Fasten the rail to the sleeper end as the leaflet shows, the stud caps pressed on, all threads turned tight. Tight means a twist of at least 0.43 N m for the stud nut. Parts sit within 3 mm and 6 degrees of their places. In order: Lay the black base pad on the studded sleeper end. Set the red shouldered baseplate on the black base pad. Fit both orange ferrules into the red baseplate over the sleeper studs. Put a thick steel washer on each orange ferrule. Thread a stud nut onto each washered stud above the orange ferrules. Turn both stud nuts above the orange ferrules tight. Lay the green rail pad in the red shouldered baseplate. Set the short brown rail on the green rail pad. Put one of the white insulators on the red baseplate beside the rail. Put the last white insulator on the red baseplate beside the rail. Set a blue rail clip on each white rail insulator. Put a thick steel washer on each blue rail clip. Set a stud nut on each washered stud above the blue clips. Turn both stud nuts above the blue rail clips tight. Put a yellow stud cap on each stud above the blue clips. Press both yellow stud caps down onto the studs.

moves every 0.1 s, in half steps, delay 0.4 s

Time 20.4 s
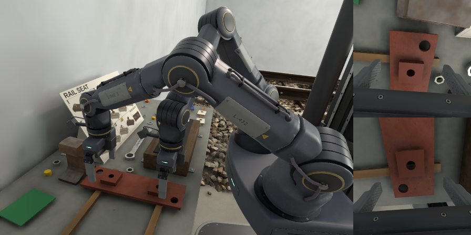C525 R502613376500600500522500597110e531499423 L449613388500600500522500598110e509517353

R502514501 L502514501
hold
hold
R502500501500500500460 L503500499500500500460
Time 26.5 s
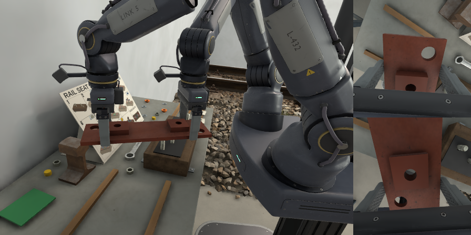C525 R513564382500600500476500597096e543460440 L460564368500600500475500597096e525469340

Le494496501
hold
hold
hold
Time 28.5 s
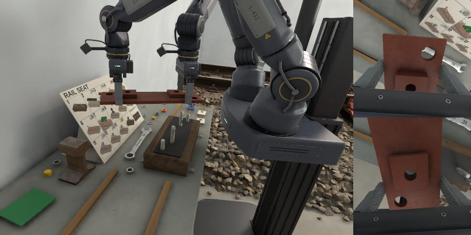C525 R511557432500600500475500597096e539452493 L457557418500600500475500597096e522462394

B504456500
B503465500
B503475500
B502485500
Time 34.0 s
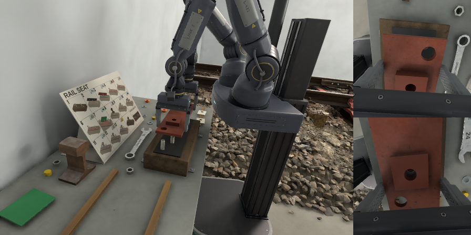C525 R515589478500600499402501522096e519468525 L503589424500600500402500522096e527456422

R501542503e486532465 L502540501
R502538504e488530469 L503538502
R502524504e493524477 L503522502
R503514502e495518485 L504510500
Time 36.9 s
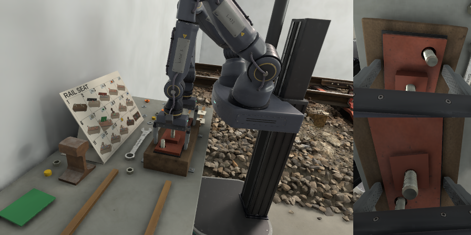C525 R515607478500600500402500522110e514478513 L503607424500600500402500522110e513471423

R501466503501500503460 L503462502499500502460
R503460502502500501460 L503456502499500502460
R500462504500502500460 L503462507500504500460
R491464522500504500460 L500462526500510500500
R481464545500504500466 L497460554500520500460
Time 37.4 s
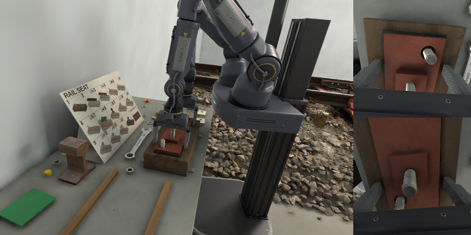C525 R515604478499600500402499522110e516476514 L503603424499600500402499522110e515467423

R467478576500508500500 L494472588498534499463
R453494598500512500500 L491492612498544499500
R447506611500512500500 L489506627500550500500
R444510616500512500500 L489510635500552500500
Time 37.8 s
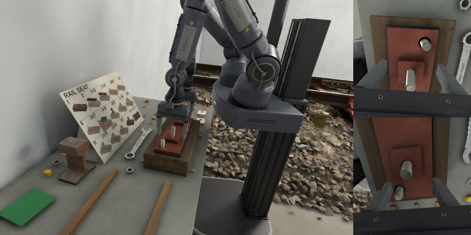C525 R513596482499600501403499524065e517471523 L502595429499600500404499530074e522460427

R444514616500512500500 L492512634500552500500
R444514616500514500500 L491512636500554500500e491526575
R444512616502514501500 L490512633500552500500
R445512614501512503500 L490512633500552500500
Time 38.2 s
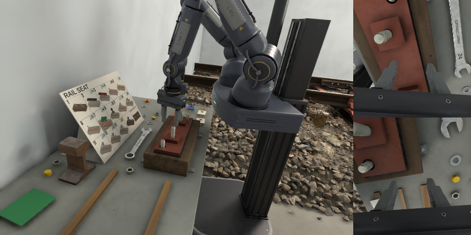C525 R502597504499600500405499532052e517470541 L500595455500600499420500560052e521462444

R445514614499512502500 L490512633502552501500
R445514614500514500500 L490512633502552501500
R445512614502514501500 L489514635500554500500
R446512610502512501500e511540566 L490512630500552500500
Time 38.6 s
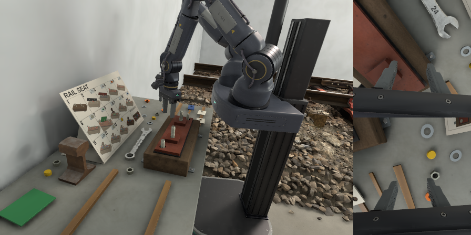C525 R490600529499600500409499541052e518474559 L498598483500600499449501586052e519468461

R444512613502512501500 L489512632501552498500
R444514613500514500500 L489512632502552501500
R445514612500514500500 L490516630502552501500
R449516609502512501500 L491522624502550501500
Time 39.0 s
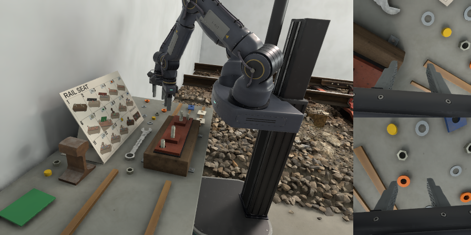C525 R478603553499600500413499550052e520482575 L495601512499600499486501599052e518478474

R455524592501510503500 L492536601500542500500
R463532574501508503500 L493550576502530501500
R478534547502506501500 L494548543502518501500
R489530521 L497538520
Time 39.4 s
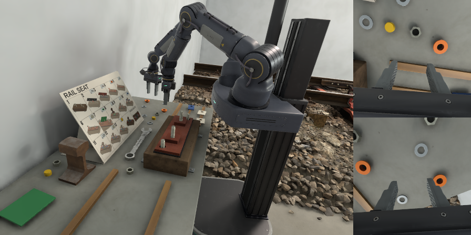C525 R466607577500600500418500558052e521492585 L493605540499600499524501597052e517494487

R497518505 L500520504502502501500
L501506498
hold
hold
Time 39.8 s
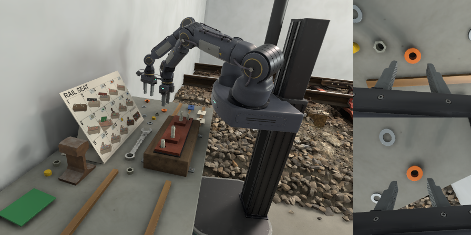C525 R460614589499600500421499561052e520503588 L491615551500600499538501592052e519510494

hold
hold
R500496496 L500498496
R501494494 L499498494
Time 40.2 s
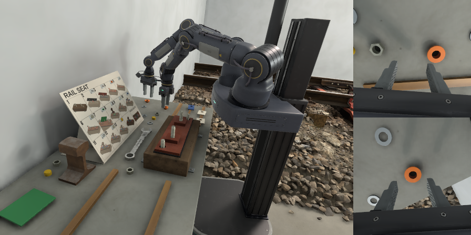C525 R460615589499600501421499561052e519504588 L491616551499600499539501592052e519511494

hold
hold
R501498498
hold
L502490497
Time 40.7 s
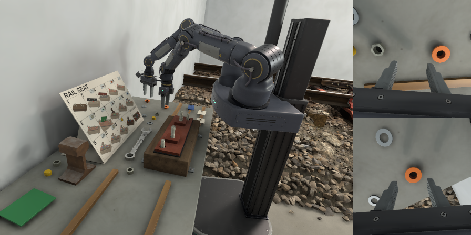C525 R460614588499600501421499561052e519503588 L491616550499600499538501592052e518511493

L500474496500498500500e494488491
L499462497501496498500
L498462496503496499500
L499472497
L499484497500498500500
hold
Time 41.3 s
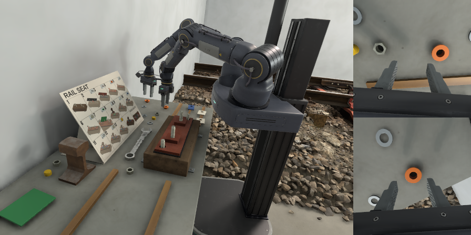C525 R460614588499600501421499561052e519503587 L491612550500600499537501593052e518508492

hold
hold
B501500496
B504501482
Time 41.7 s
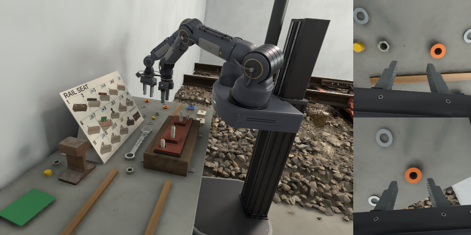C525 R460614588499600501421499561052e519503588 L490608550500600500536500593052e517505491

B508501464
B512502450
B513502448
B510502455
B505500474
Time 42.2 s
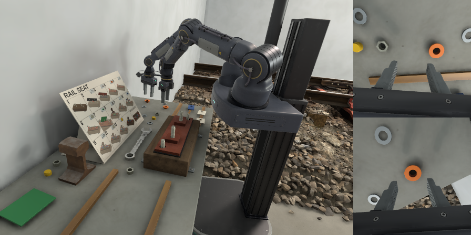C525 R462614593499600501423499564052e523503591 L491608553500600500539500592052e516505495

hold
hold
hold
hold
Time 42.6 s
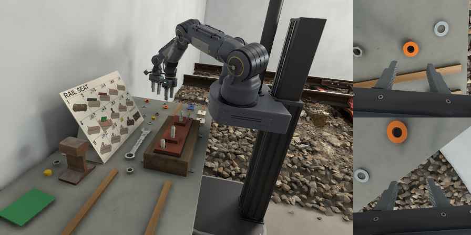C525 R473615609499600501432499574052e533503599 L497609566500600500551500586052e514505504

hold
hold
R498482492 L492502495500494500500
R490470482498502499500 L482506491500486500500
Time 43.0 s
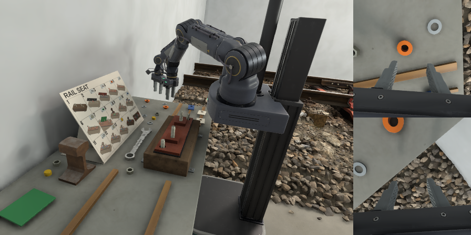C525 R474614610499600501433499574052e533503599 L498608567500600500552500586052e514505504

R477468462498504499500 L479512489500482500500
R469476448498506499500 L480518490500484500500
R471486449 L484524492500488500500
R478494460501504498500 L489526495502492501500
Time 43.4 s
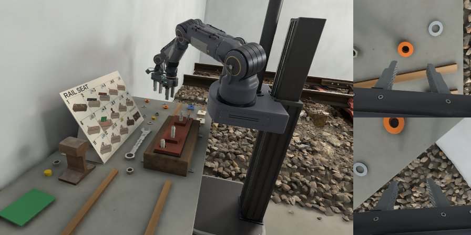C525 R473611609499600500433499574052e533501598 L496609567500600500548500588052e513506504

R478500463500504500500 L495518497
R475502461500504500500 L499504497500498500500
R470512453500504500500
R466522448500506500500
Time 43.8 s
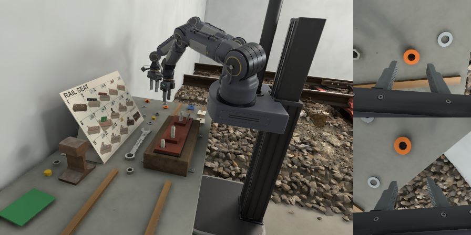C525 R467608600500600500436500577052e528500593 L492614565500600500539500592052e512510504

R477528462
R490524482
R499514494
R502504497
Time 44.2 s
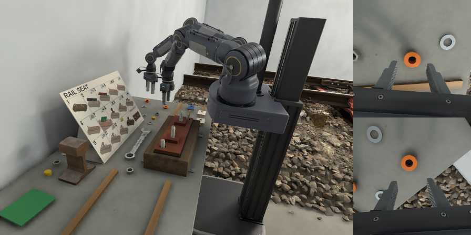C525 R461611590500600500438500579052e522503588 L492615565500600500538500592052e512511504

hold
hold
hold
hold
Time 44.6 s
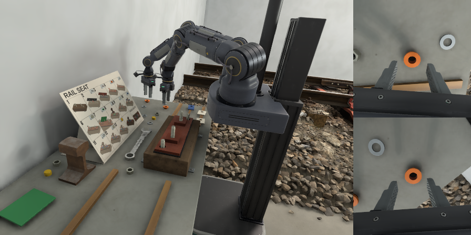C525 R459615588500600500439500579052e520506586 L492615565500600500538500592052e512511504

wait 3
R500510500 L501512498
R498524499 L501526498502500501500
R498534499502500501500 L501534498
R496532500 L500530500
R498524499 L501524498
R501514498 L501516498
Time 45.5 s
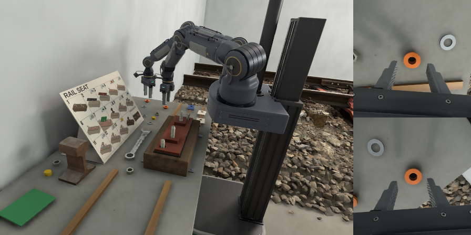C525 R459618588500600500439500579052e519508586 L492618565500600500538500592052e512513505

R502506497 L502508497
hold
R501498498
R501498498500500500460 L501498498500500500460
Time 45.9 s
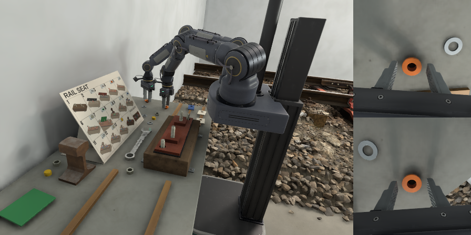C525 R459623588500600500439500579052e518513586 L492623565500600500538500592052e513518505

R501498498500500500460 L501498498500500500460
R501498498500500500460 L501498498500500500460
R501498498500500500460
R501498498500500500465
L501498498500500500460
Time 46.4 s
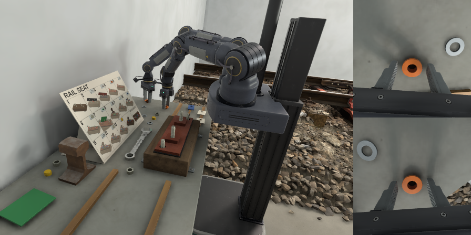C525 R459624588500600500439500579049e518513586 L492624565500600500538500592052e513518505

hold
hold
hold
hold
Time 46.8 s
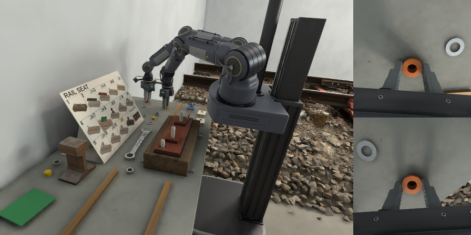C525 R459624588500600500439500579035e518513586 L492624565500600500538500592035e513518505

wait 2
R501484498 L502484497
R502468497 L502468497
R505458492500498500500 L502456489
R511456483500494500500 L502454473
R522450464500482500500 L503450443
R535444440500470500500 L504448411
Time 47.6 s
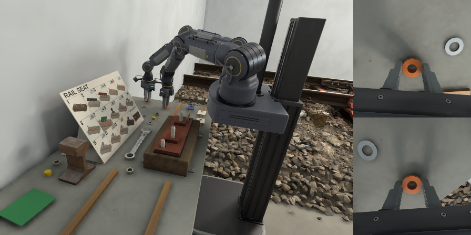C525 R459621588500600500439500579035e518511586 L492621565500600500538500592035e512515505

R550448416500460500500e519434493 L504454387
R559454402500454500500 L503462374
R564460396500450500500 L504468368
R563462395501448498500 L505468371e484430424
